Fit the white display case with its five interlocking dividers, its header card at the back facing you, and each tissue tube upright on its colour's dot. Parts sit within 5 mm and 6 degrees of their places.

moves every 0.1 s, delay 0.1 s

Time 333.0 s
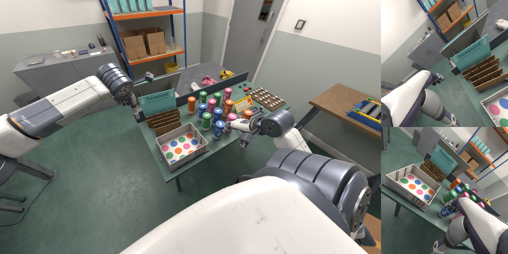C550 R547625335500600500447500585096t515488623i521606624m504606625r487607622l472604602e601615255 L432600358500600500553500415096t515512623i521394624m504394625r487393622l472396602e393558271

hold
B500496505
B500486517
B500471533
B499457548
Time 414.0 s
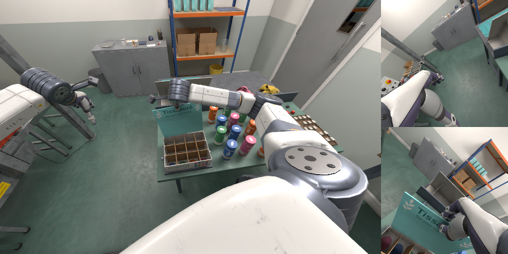C550 R480611373504599514478487597000t515538624i523552625m506551625r490543555l478542551e567583339 L388600351500600500553500415096t515512623i521394624m504394625r487393622l472396602e375558251

R509511501499500503500
R506507500500500503500
R502503500
hold
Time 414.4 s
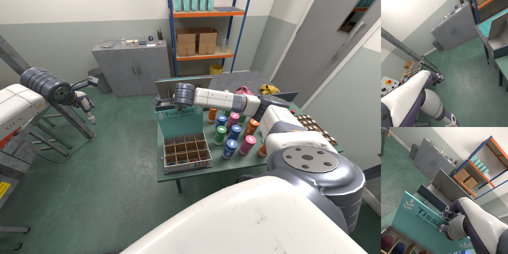C550 R483615373500599513479487597000t515538624i524553625m506551625r490543555l478542551e571584338 L388599351500600500553500415096t515512623i521394624m504394625r487393622l472396602e375558251

hold
hold
hold
R506506499500500503500
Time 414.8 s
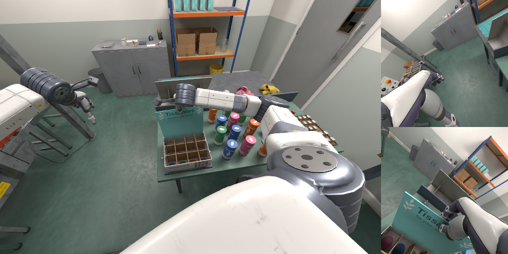C550 R483615373500599514479487597000t515538624i524553625m506551625r490543555l478542551e571584337 L388600351500600500553500415096t515512623i521394624m504394625r487393622l472396602e375558251

R510512498501500505500
R510520498501500504500
R505523499
R502526500500500501500
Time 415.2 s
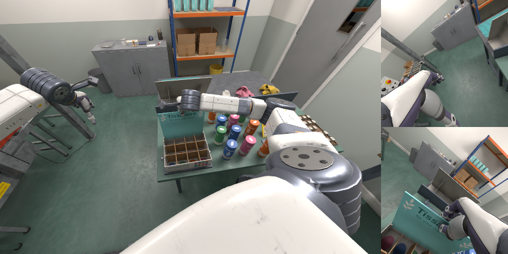C550 R486622373495599514480485597000t515538624i524553625m506551625r490543555l478542551e576585334 L388599351500600500553500415096t515512623i521394624m504394625r487393622l472396602e374558251

R500526500
R500524500
R500522500
R500514500
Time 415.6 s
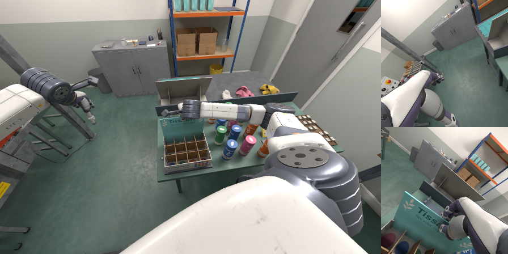C550 R486631373495599515480485597000t515538624i524553625m506551625r490543555l478542551e577589332 L388600351500600500553500415096t515512623i521394624m504394625r487393622l472396602e375558251

hold
hold
hold
hold
hold
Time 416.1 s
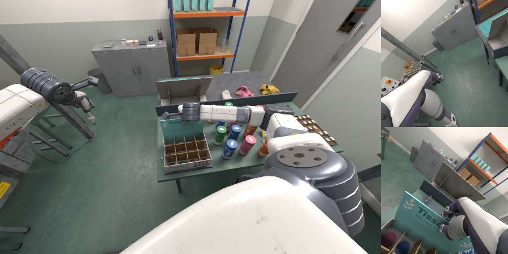C550 R486632373494599515480484597000t515538624i524553625m506551625r490543555l478542551e577589332 L388600351500600500553500415096t515512623i521394624m504394625r487393622l472396602e375558251

hold
R500500500t500504499i500498500m500498499
R500495500t500501500i500499500m500499500
R500483501t500498500i500502500m500502500
R500470501t500496500i500505500m500504500e500486506
R500465500t500490500i501512500m500514500r500499502l500499501
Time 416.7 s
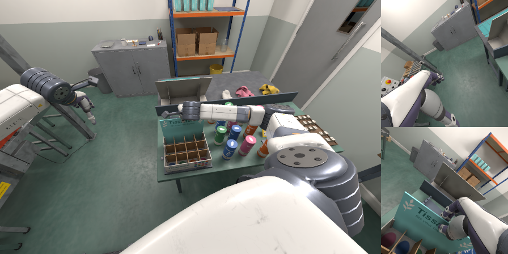C550 R486628373494599514480485597002t515536624i524554625m506553626r490543555l478542551e577587333 L388600351500600500553500415096t515512623i521394624m504394625r487393622l472396602e375558251

R500469499t500487500i500515500m500516500r501496503l501498505
R500481499t500491500r500499505l500499504
Rt500496500r500499504l501498504
R500499501r500500506l501499504
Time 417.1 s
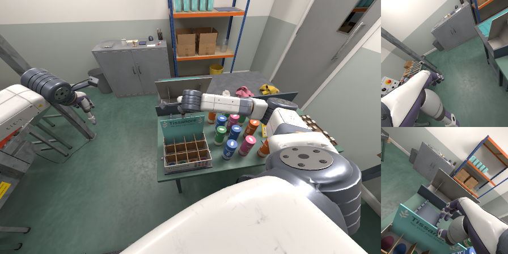C550 R486618373494599515480484597029t515524624i524569625m506569625r490541560l478540555e577584335 L388600351500600500553500415096t515512623i521394624m504394625r487393622l472396602e375559251

Rl501499504
R500500500r500500504
hold
Rl500500501
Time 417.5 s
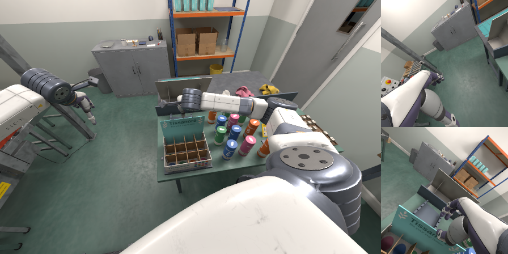C550 R486618373494599515480485597030t515524624i524570625m506570625r490540565l479539559e577584335 L388600351500600500553500415096t515512623i521394624m504394625r487393622l472396602e375559251

hold
hold
B499498496
B497493483
